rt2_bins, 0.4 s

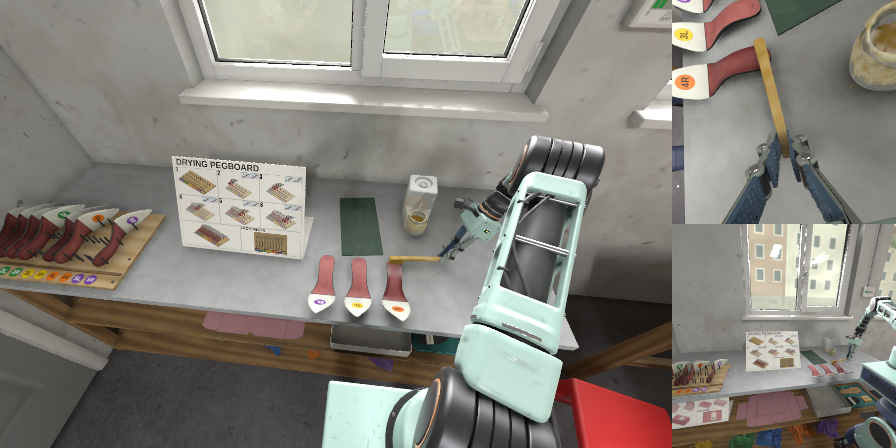R 525 -150 42, -22 42 -88, 97 5 -22, 13. Base. Head 6 49. Camera -2 143 762, 66 7 -75, 10 -99 0

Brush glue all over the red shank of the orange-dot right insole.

0 128 132 130 127 128 128 238 128 128 128 128 128
